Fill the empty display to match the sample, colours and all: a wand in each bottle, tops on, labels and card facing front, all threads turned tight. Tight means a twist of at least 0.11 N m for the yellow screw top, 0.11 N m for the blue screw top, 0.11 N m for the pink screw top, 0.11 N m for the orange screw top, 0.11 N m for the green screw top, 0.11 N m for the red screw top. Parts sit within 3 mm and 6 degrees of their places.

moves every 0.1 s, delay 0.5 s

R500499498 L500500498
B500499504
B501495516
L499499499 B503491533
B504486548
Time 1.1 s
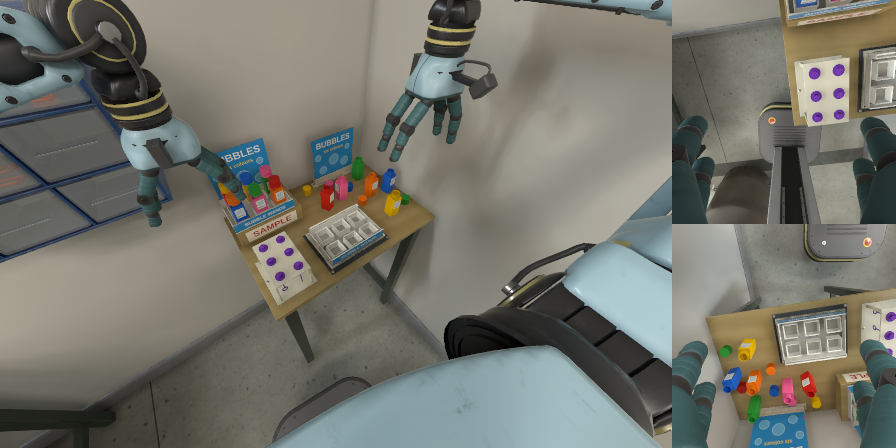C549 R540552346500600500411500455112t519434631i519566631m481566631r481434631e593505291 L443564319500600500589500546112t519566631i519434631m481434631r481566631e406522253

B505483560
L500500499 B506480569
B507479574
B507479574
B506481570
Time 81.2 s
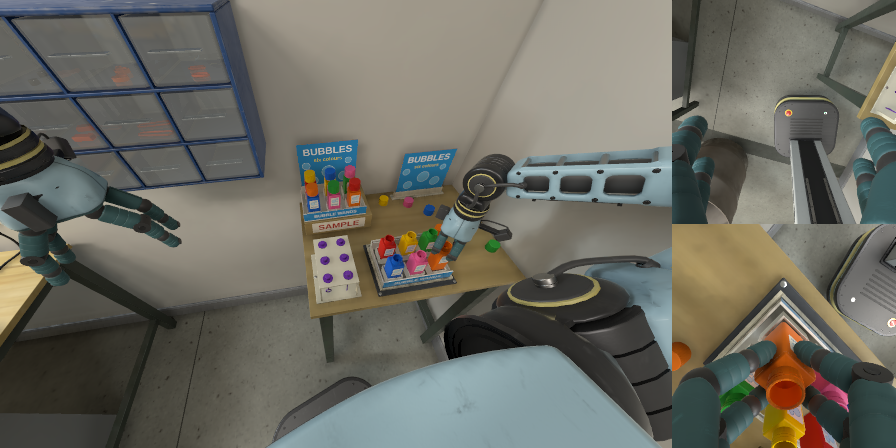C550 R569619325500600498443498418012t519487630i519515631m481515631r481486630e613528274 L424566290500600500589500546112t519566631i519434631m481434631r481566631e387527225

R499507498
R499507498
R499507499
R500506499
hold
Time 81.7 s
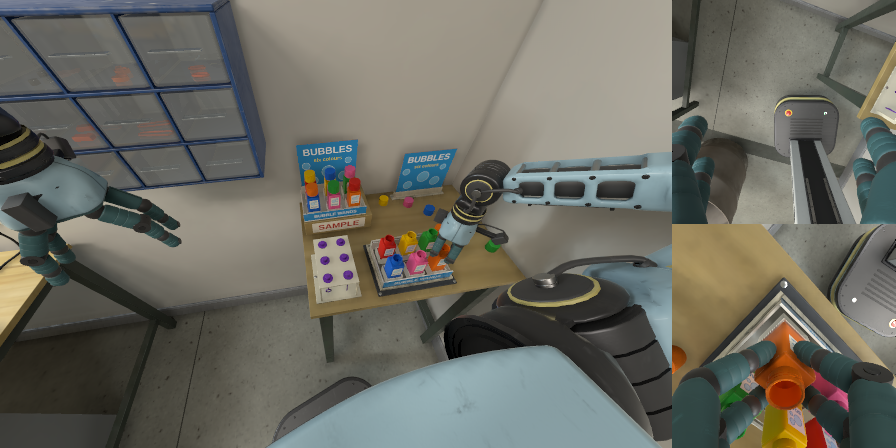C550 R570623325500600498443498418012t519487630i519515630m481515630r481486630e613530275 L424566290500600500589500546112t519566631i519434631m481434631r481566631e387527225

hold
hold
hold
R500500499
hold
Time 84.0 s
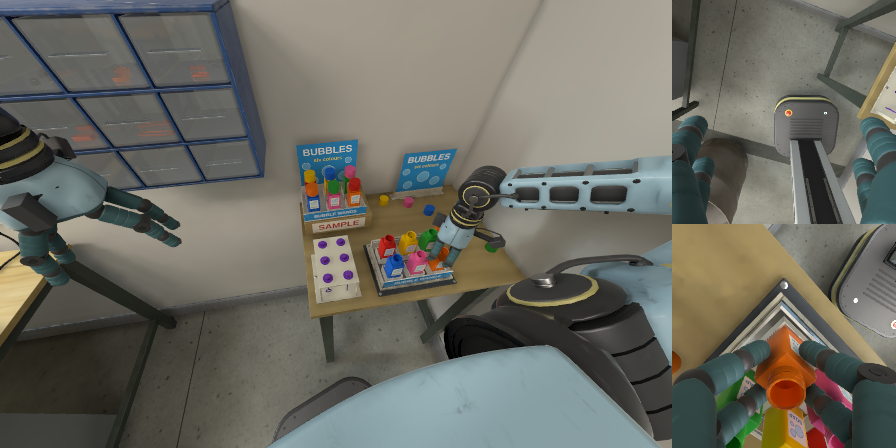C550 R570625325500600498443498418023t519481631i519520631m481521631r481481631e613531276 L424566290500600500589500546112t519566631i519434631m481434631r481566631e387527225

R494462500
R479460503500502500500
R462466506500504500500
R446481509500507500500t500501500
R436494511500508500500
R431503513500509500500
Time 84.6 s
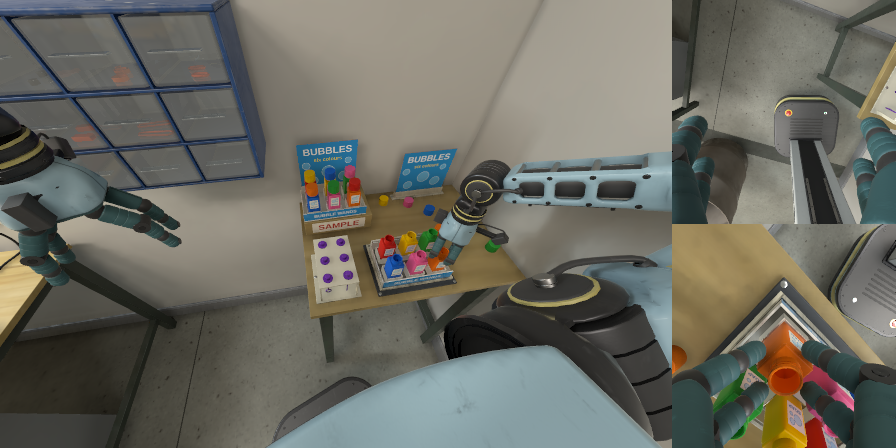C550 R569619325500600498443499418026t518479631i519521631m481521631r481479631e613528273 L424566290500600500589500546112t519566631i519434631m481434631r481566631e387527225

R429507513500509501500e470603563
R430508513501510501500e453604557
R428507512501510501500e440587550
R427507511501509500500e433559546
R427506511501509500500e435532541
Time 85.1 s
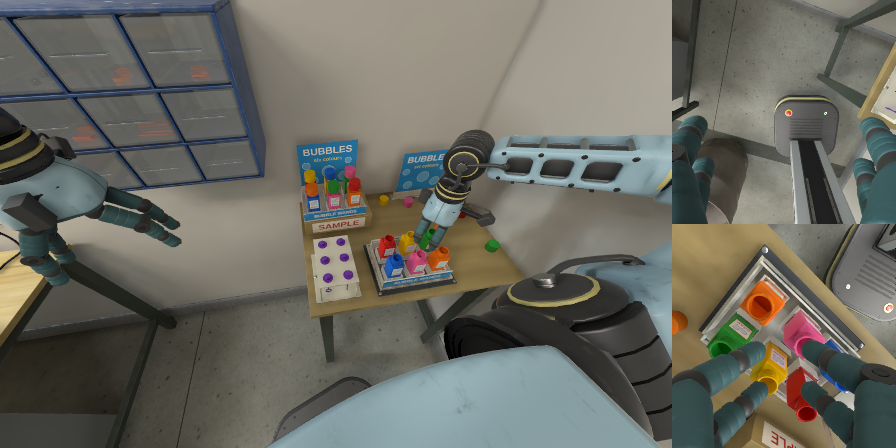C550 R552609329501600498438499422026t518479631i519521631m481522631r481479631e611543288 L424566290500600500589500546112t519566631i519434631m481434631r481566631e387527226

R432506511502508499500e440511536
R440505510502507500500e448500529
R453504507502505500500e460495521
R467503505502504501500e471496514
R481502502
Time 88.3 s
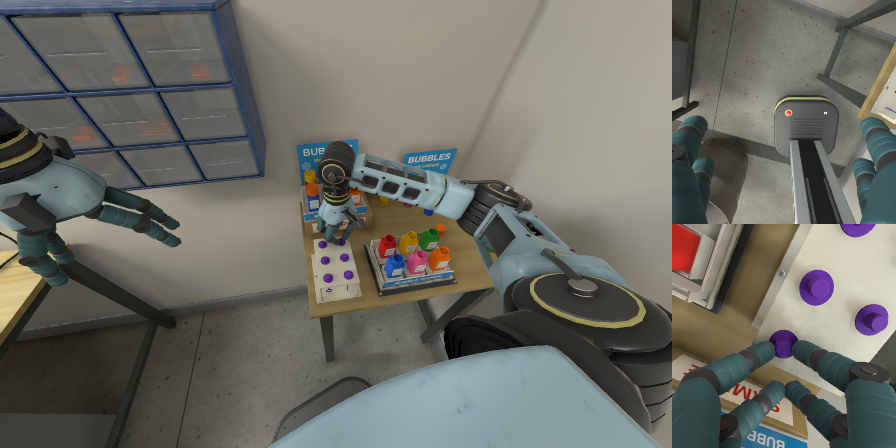C549 R501619345500600500421500438010t518487631i519513631m481507631r481494631e573576323 L423565297500600500589500545112t519566631i519434631m481434631r481566631e386526232

R500462499e497481507
R500455499e498472509
R501453499e498464510
R510453499e506463506
R524455499e519464499
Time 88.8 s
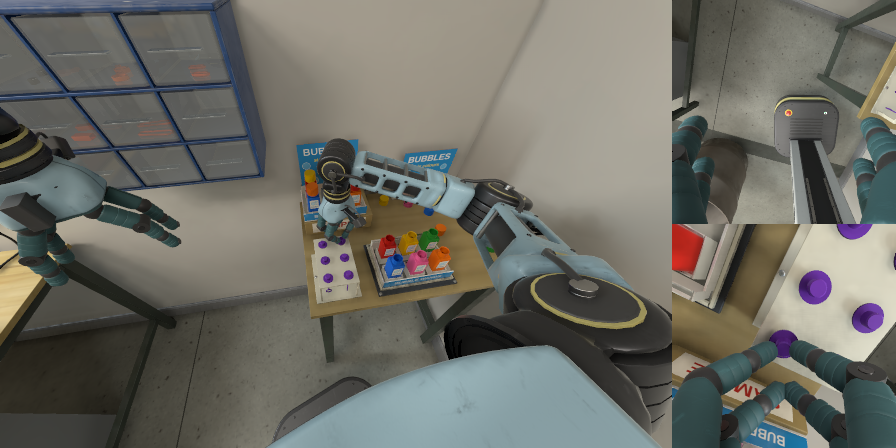C549 R501616345500600499421500438008t518488631i519512631m481506630r481495631e573575323 L423565297500600500589500545112t519566631i519434631m481434631r481566631e386526232

R543462499e535469489
R560472499e549476478
R568482499
R569489499
R557498499
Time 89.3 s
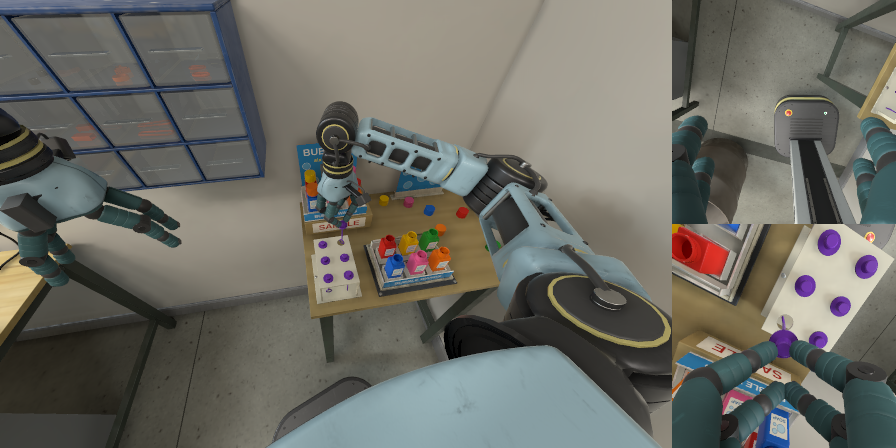C549 R503597345500600500421500438008t518488631i519512631m481506630r481495631e575562326 L423565297500600500589500545112t519566631i519434631m481434631r481566631e386527232

R538508500
R520512500
hold
R502504499
hold
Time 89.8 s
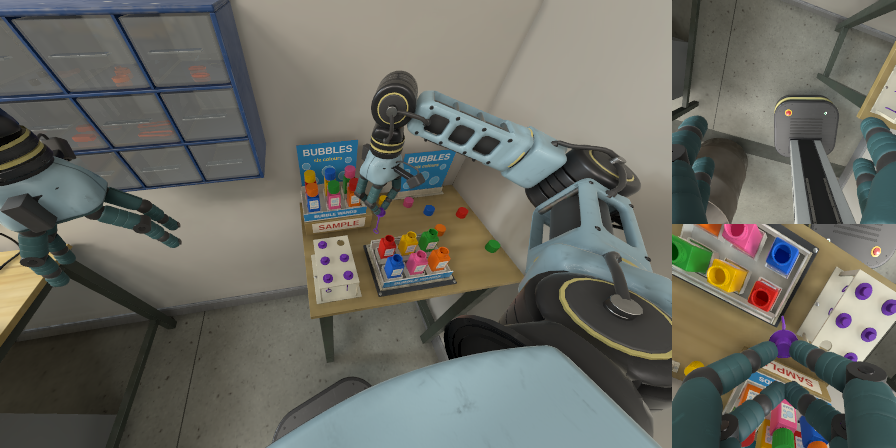C550 R528590338499600500422499438008t518488631i519512631m481506630r481495631e596555308 L425566290500600500589500546112t519566631i519434631m481434631r481566631e387527225

hold
hold
R500503498
R500506498
R500510498
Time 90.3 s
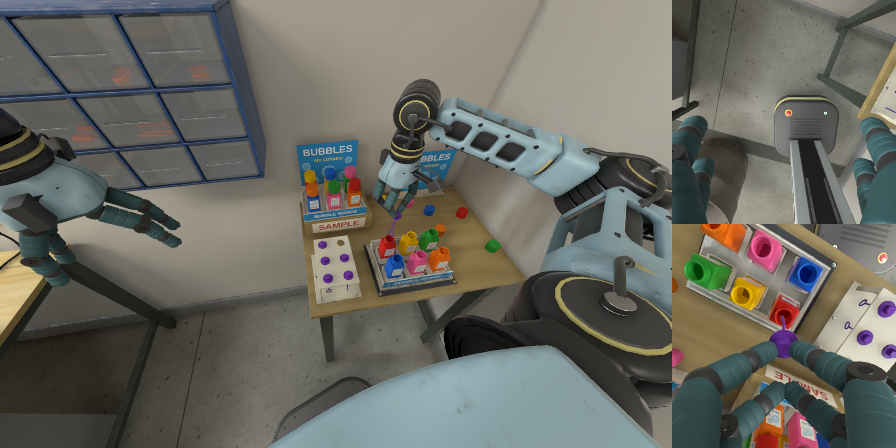C550 R534594339500600500422500438008t518488631i519512631m481506630r481495631e600555304 L424566290500600500589500546112t519566631i519434631m481434631r481566631e387527225

R500513498
R500516499
R501519499
R501524499
R500528498
R500531498500500500500
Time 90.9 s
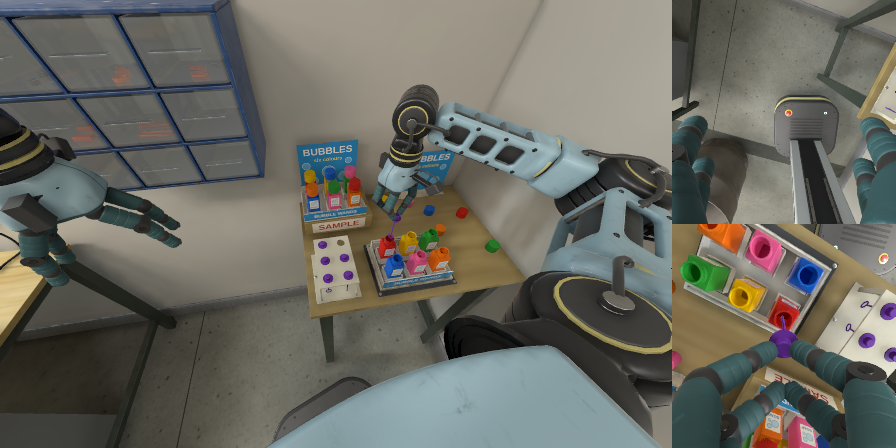C550 R533597338500600499422500438008t518488631i519512631m481506630r481495631e600555304 L424566290500600500589500546112t519566631i519434631m481434631r481566631e387527225

R500530498
R500525499
R500518499
R500513499
R500509499
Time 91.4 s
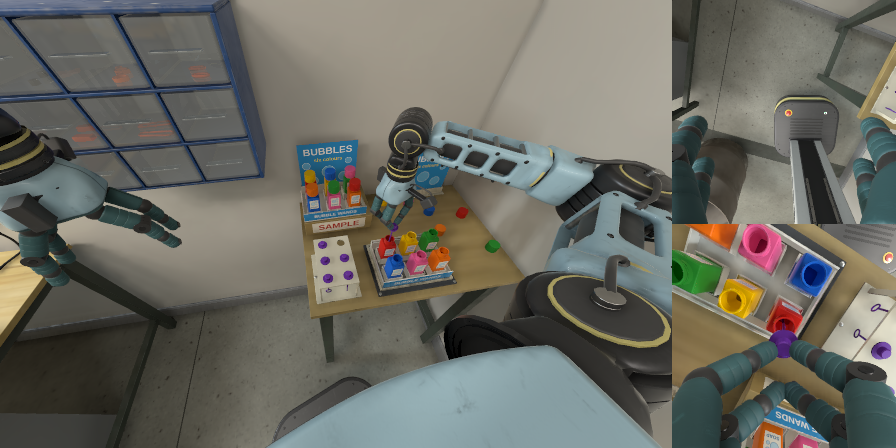C550 R534607338500600499422500438008t518488631i519512631m481506630r481495631e601557303 L424566290500600500589500546112t519566631i519434631m481434631r481566631e387527225

R500506499
hold
hold
hold
Rt500504498i500493497m500494497r500506497
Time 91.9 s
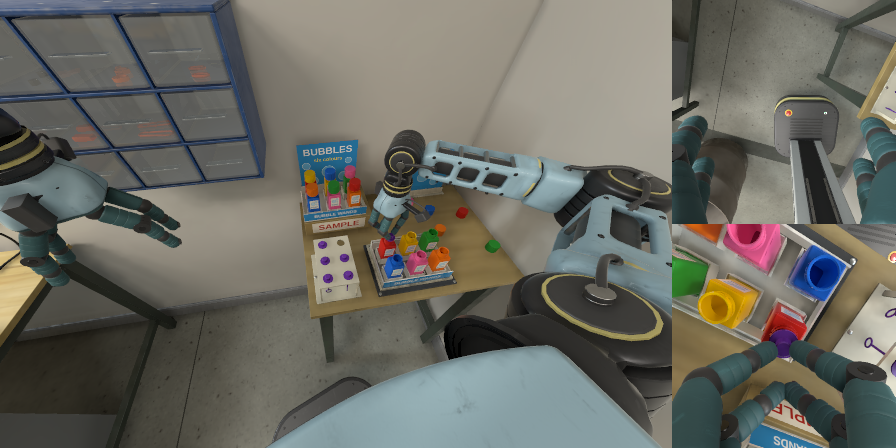C550 R534615338500600499422500438008t518488631i519512631m481506630r481495631e601559303 L424566290500600500589500546112t519566631i519434631m481434631r481566631e387527225

Rt500501500i500501500m500499500r500499500
Rt500498500i500502500m500502500r500498500
Rt500496500i500504500m500504500r500496500
Rt500493500i500506500m500510500r500490500
Ri500506500
Rt500498500i500503500m500507500
Ri500500499r500496500
R500495499i500499500
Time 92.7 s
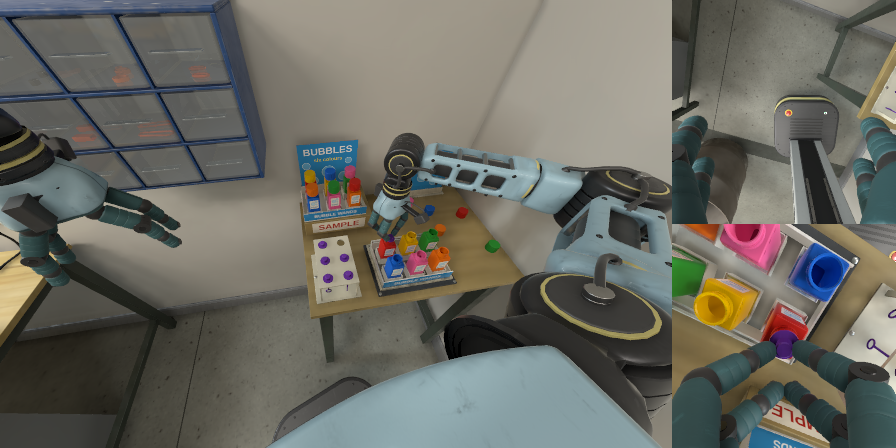C550 R534616338500600499422500438014t518485631i519515631m481509631r481491631e601559303 L424566290500600500589500546112t519566631i519434631m481434631r481566631e387527225

R499487499
R491481495t500498500i500503500m500504500r500497500
R477480489i500503500r500497500
R461487482
R448498478e466511528
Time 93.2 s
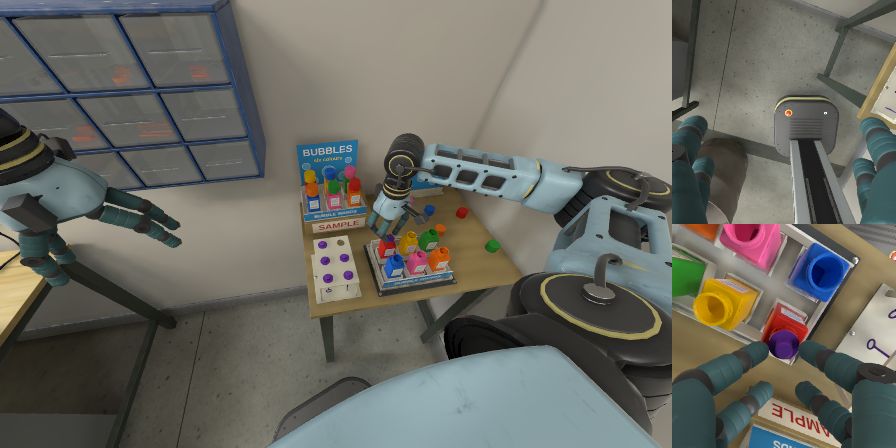C550 R534616338500600499422500438021t518481631i519518631m481517631r481482631e601559303 L424566290500600500589500546112t519566631i519434631m481434631r481566631e387527225

R442507476
R443511475
R451510478501500501500
R463507482
R476505488
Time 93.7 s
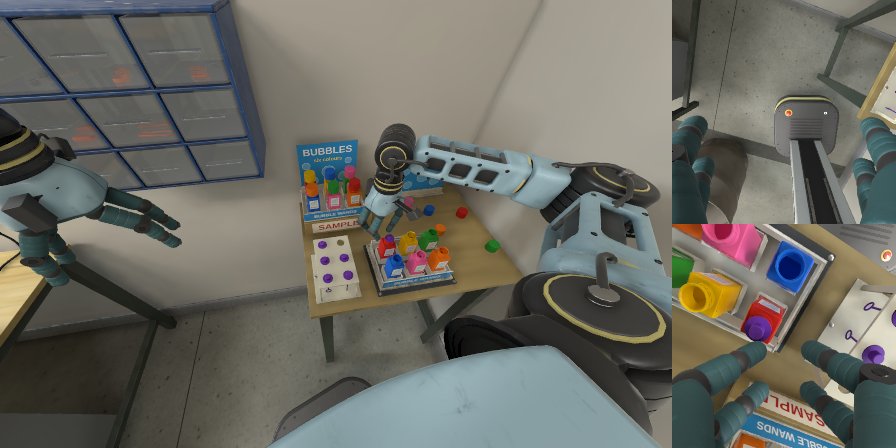C550 R523610334500600499422500438025t518479631i519521631m481521631r481479631e595560309 L424566290500600500589500546112t519566631i519434631m481434631r481566631e387527225

hold
hold
hold
hold
R500499499
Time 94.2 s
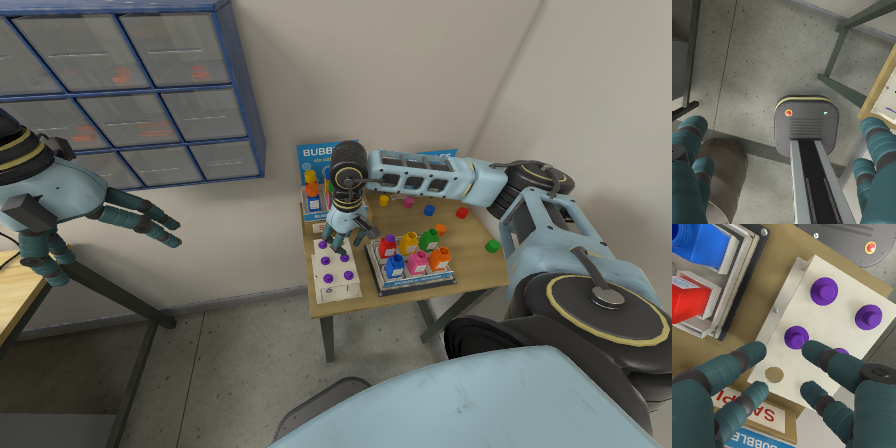C549 R504613333500600500421500438026t518479631i519521631m481521631r481479631e580565323 L423565296500600500589500545112t519566631i519434631m481434631r481566631e386527232

hold
R500503499t500502499i500497499m500498499r500503499
R500509500t500505499i500492498m500493498r500508498
R500515500t500501500i500498500m500499500r500502500
R500517500t500503500i500495499m500495499r500506499
R500514500t500499501i500502501m500502501r500497501
hold
R501503499i500503501
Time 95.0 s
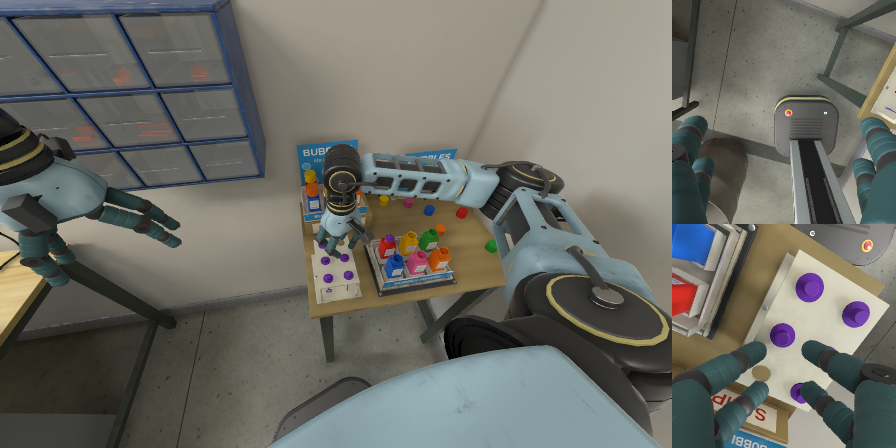C549 R503614332500600500421500438023t518480630i519520631m481520630r481480631e578565323 L423565297500600500589500545112t519566631i519434631m481434631r481566631e386527232

Rm500501501
Rt500505500i500496500m500497501r500504500
hold
Rt500505500m500495500r500505500
Rt500505500i500496500m500495500r500505500
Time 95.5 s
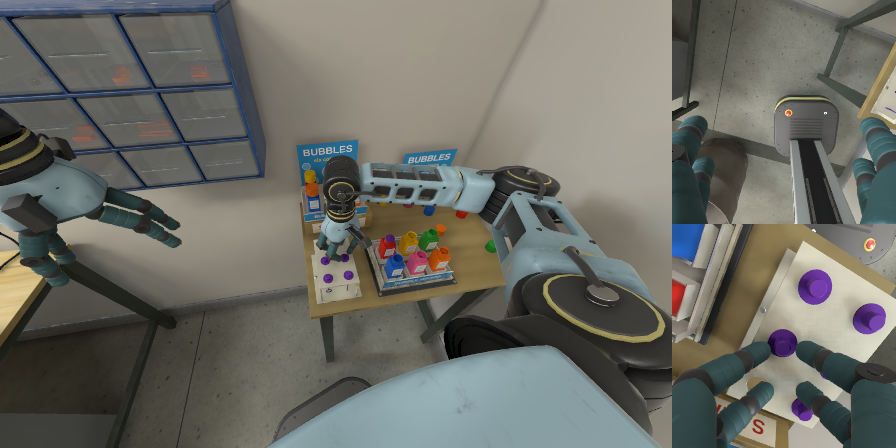C549 R502620333500600500421500438020t518482631i519518631m481518630r481482631e578567323 L423565297500600500589500545112t519566631i519434631m481434631r481566631e386527232

Rt500505500i500496500m500494500r500505500
Rt501500500i500501500m500495500r500505500
R500500499i500501500m500495500r500505500
Rm500495500r500505500
Rm500495500r500505500
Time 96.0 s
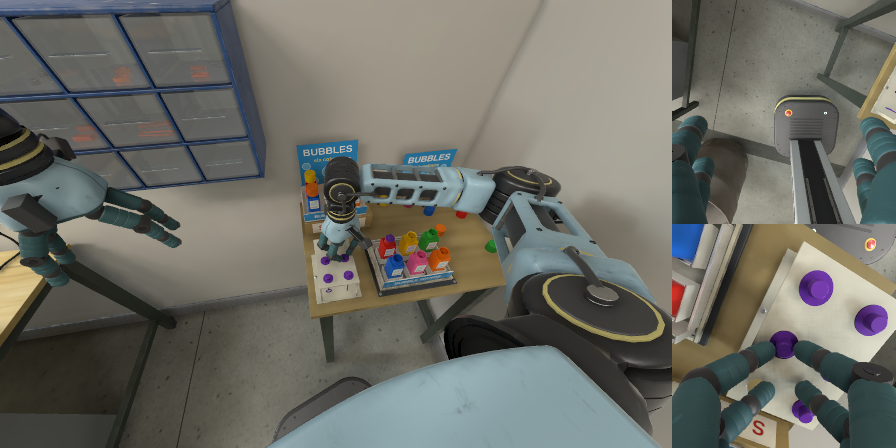C549 R503620333500600500421500438012t518487631i519515631m481515631r481486631e579567323 L423565297500600500589500545112t519566631i519434631m481434631r481566631e386527232

Rt500504499i500496499m500497499r500502499
Rt500507497i500491497m500493496r500506496
Rt500510496i500487495m500489494r500511494
R500495499i500487495m500489494
R500487499
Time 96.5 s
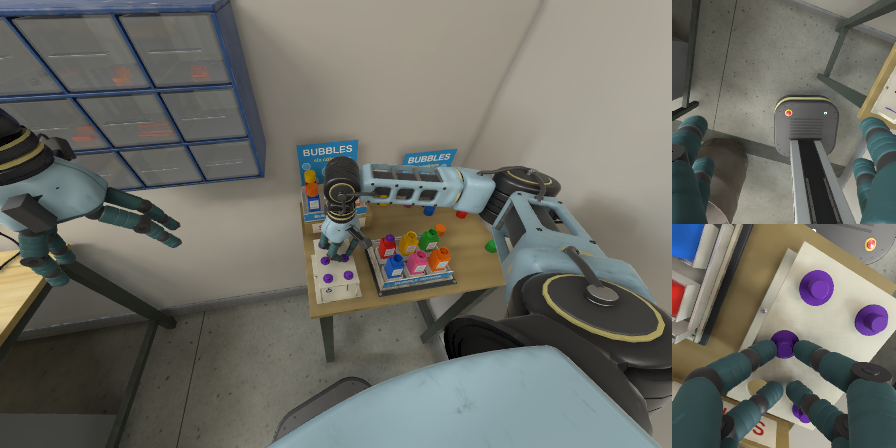C549 R503620333500600500421500438012t519487631i519515631m481508631r481493631e579567323 L423565297500600500589500545112t519566631i519434631m481434631r481566631e386527232

R500476499
R500466499
R500460499
R500457499
R503454500
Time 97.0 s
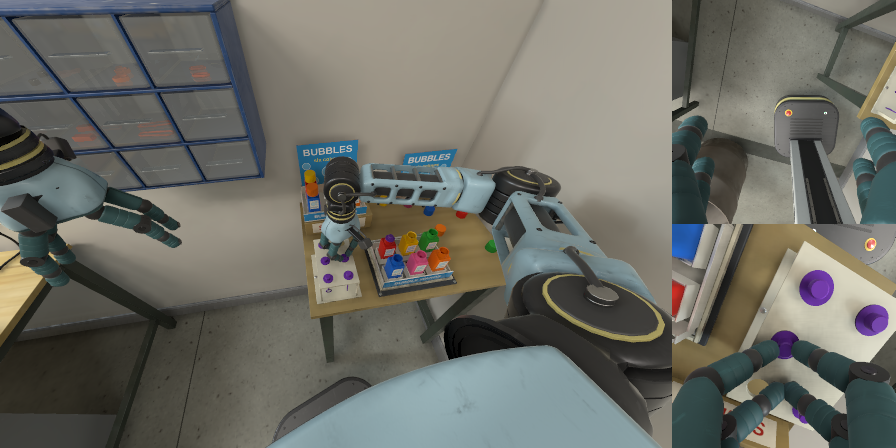C549 R503619333500600500421500438008t519489631i519513631m481506630r481494630e579567323 L423565297500600500589500545112t519566631i519434631m481434631r481566631e386527232

R508451502
R521455506
R538465512
R554477517
R564487520499500499500
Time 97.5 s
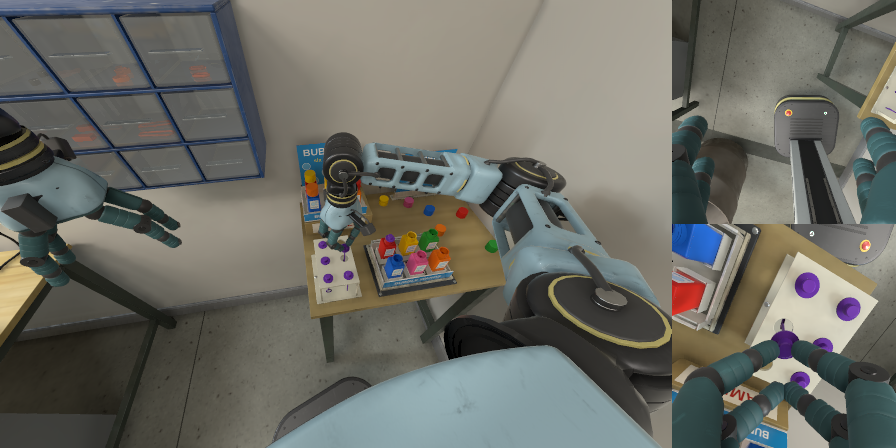C549 R503605333499600500421500438008t519489631i519513631m481506630r481494630e578562324 L423565297500600500589500545112t519566631i519434631m481434631r481566631e386527232

R568493521
R569496522
R567499521
R562502520
R550507515
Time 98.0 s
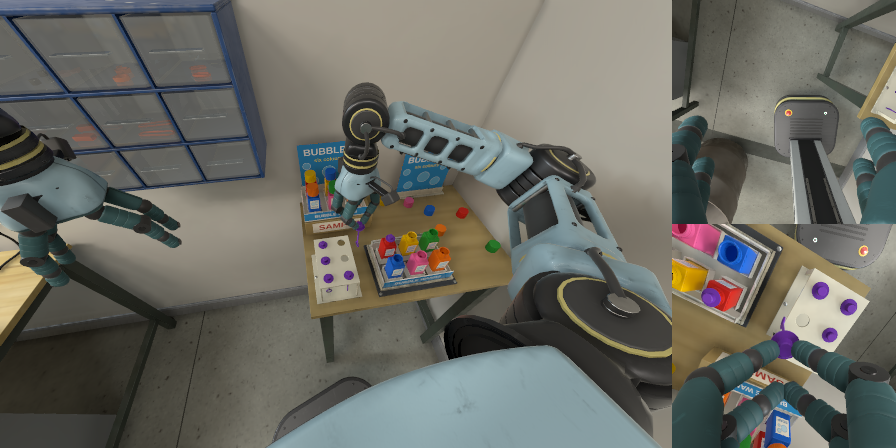C549 R515590337499600500421499438008t519489631i519513631m481506630r481494630e589556319 L424566297500600500589500545112t519566631i519434631m481434631r481566631e386527232

R533512510
R517513504
R506510501
hold
R500501499
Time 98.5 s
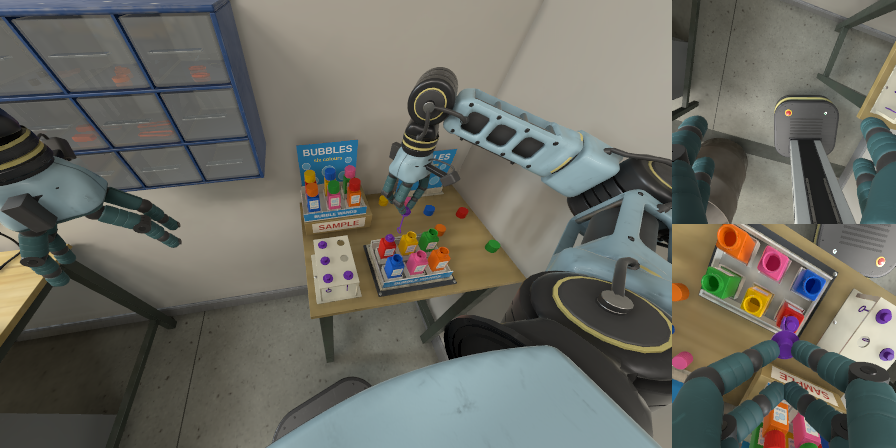C550 R545590340499600499422499438008t519489631i519513631m481506630r481494630e606553298 L424566290500600500589500546112t519566631i519434631m481434631r481566631e387527225

hold
hold
R500502499499500500500
R500506499
R500510499498500501500
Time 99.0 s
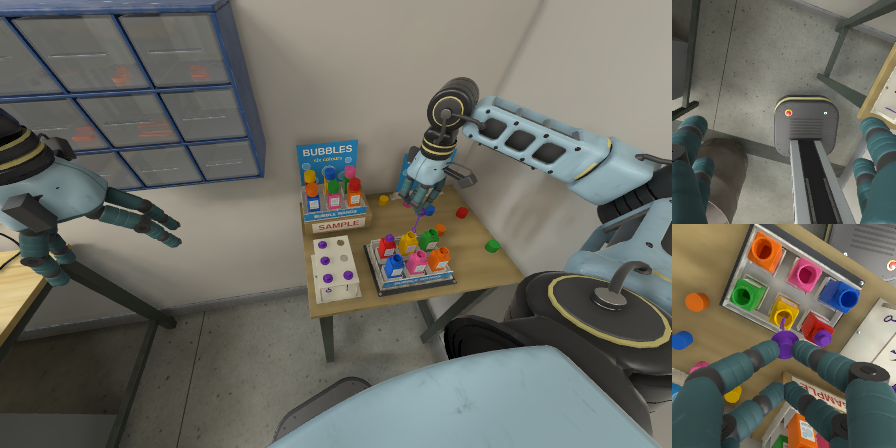C550 R549594341500600499422500438008t519489631i519513631m481506630r481494630e608552295 L424566290500600500589500546112t519566631i519434631m481434631r481566631e387527225

R501513499
R501516499
R500519498
R500524498i500487494
R500528498
R500530499
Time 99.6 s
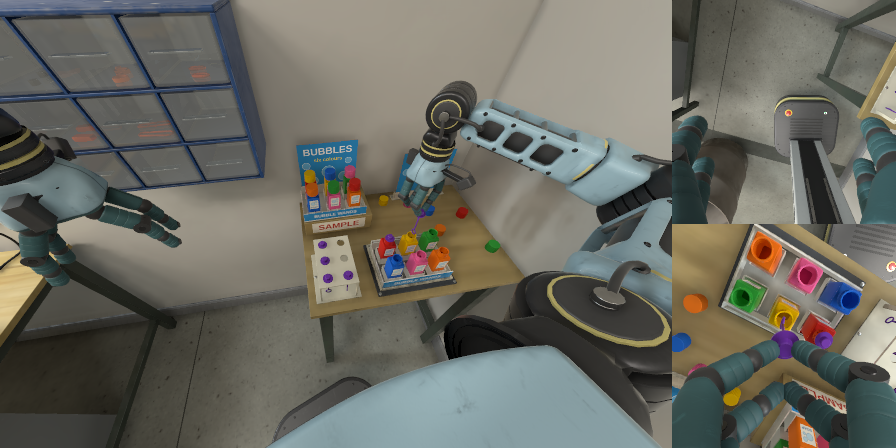C550 R549597342499600498422498438008t519489631i519513631m481506630r481494630e608552295 L424566290500600500589500546112t519566631i519434631m481434631r481566631e387527225

R500530499
R500524499
R500518498
R500512499
R500509498
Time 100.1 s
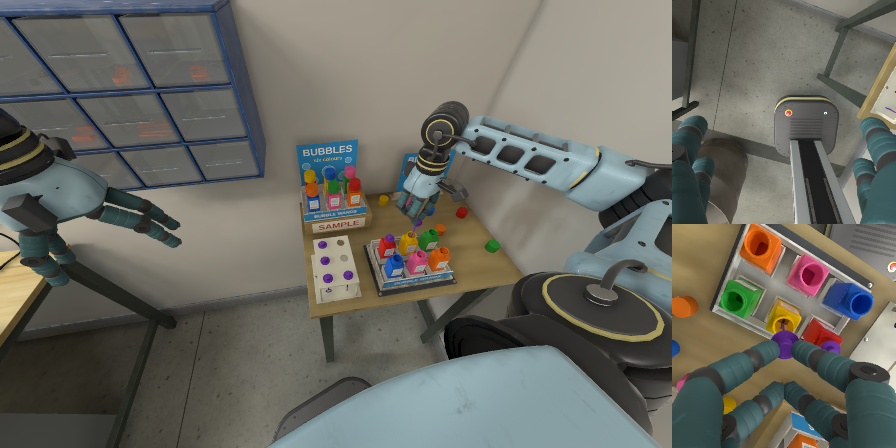C550 R549606341499600497422498438007t519489631i519513631m481506630r481494630e608553294 L424566290500600500589500546112t519566631i519434631m481434631r481566631e387527225

hold
hold
R500500499
hold
hold
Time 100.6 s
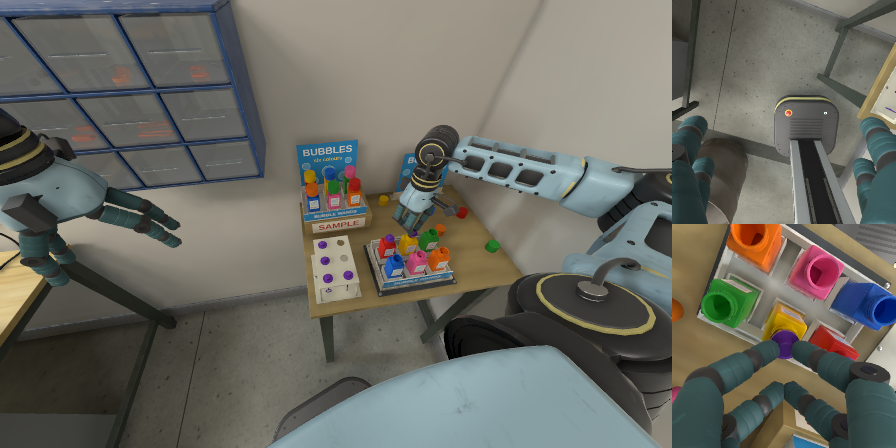C550 R549615341499600497422498438007t519489631i519513631m481506630r481494630e608554294 L424566290500600500589500546112t519566631i519434631m481434631r481566631e387527225

hold
Rt500506498i500490496m500492496r500508496
Rt500502499i500497499m500497499r500503499
Rt500499500i500501500m500501500r500499500
Rt500497500i500503500m500503500r500497500
Rt500495500i500505500m500505500r500495500
Rt500493500i500507500m500509500r500491500
Rt500496500i500503500m500509500r500491500
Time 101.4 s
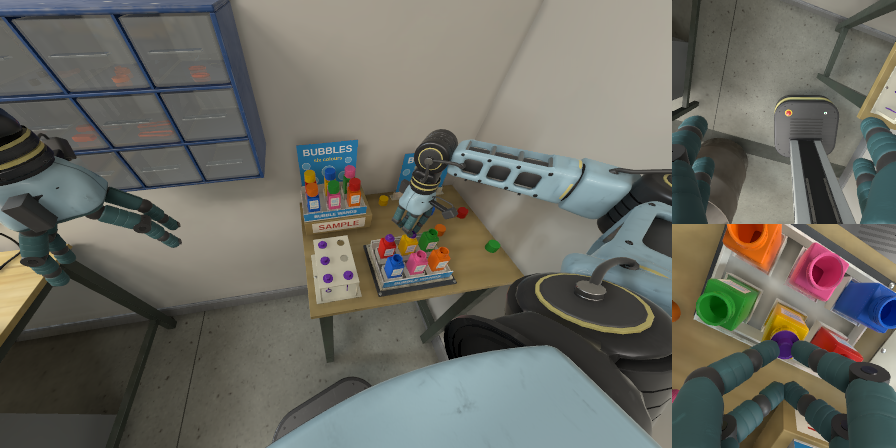C550 R549616341499600497422498438008t519489631i519513631m481506630r481494630e608554294 L424566290500600500589500546112t519566631i519434631m481434631r481566631e387527225

Ri500499500
R499498499i500498500r500497500
R499490498
R496481496t500497500i500503500m500504500r500496500
R482478488
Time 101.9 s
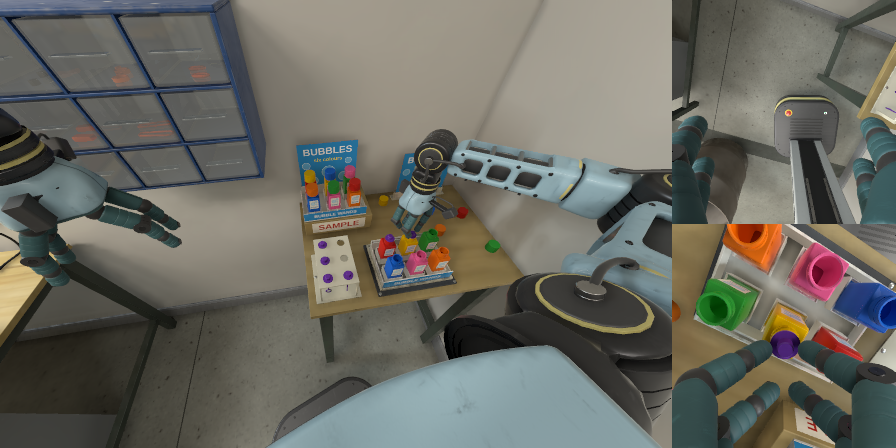C550 R549616341499600497422498438022t519482631i519520631m481514631r481486630e608554294 L424566290500600500589500546112t519566631i519434631m481434631r481566631e387527225

R465482477501500500500
R449492467
R440501461501500499500e475512531
R436507458e468516535
R435509457501500500500
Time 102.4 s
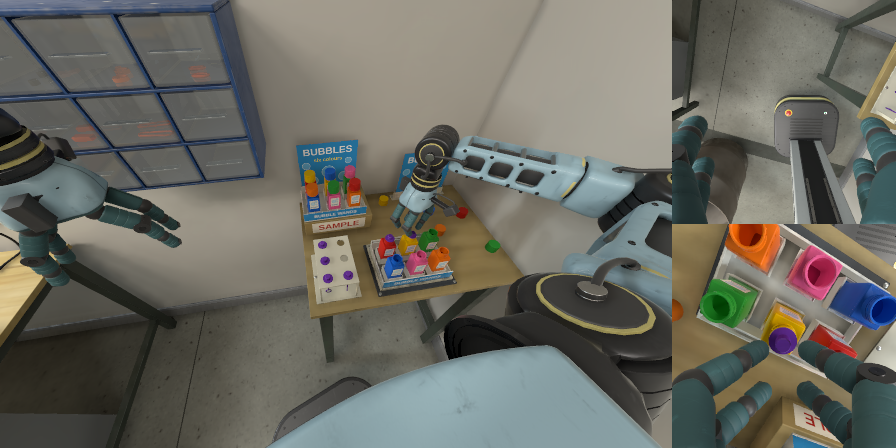C550 R548611340499600498422498438024t519480631i519520631m481520631r481480630e608554294 L424566290500600500589500546112t519566631i519434631m481434631r481566631e387527225

R437509458
R442508461501500501500
R453507468
R466505477
R480503486
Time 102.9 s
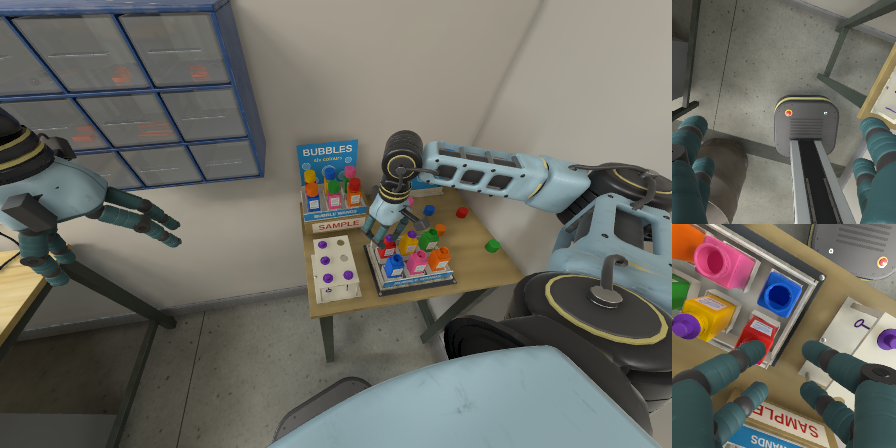C550 R524611326501600499422500438026t519479631i519521631m481521631r481479630e598559306 L424566290500600500589500546112t519566631i519434631m481434631r481566631e387527225

hold
hold
hold
hold
hold
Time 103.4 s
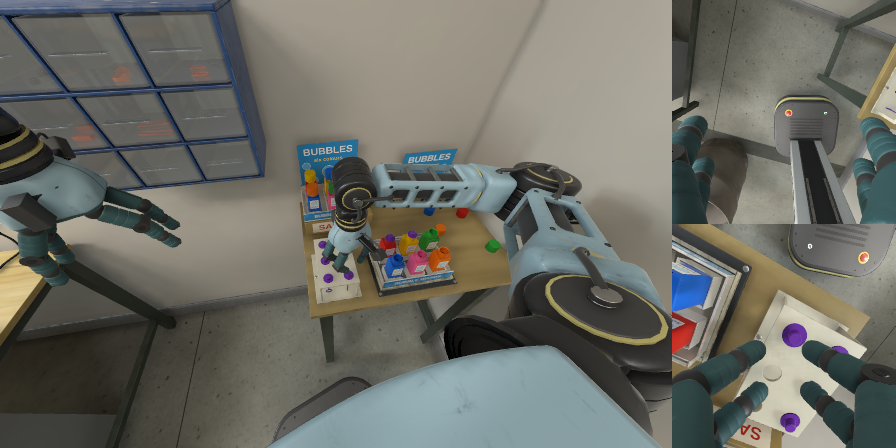C549 R505613321500600500421501438026t519479631i519521631m481521631r481479630e581565322 L423565297500600500589500545112t519566631i519434631m481434631r481566631e386527232

hold
hold
R501500500
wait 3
R500502498500496499500
R499505498500492499500t500503499i500495499m500496499r500504499
R498510497500488499500t500502500i500498500m500498500r500502500
R498513498500488500500t500503499i500496499m500496499r500503499
R499515498500491500500t500500501i500500501m500500501r500500501
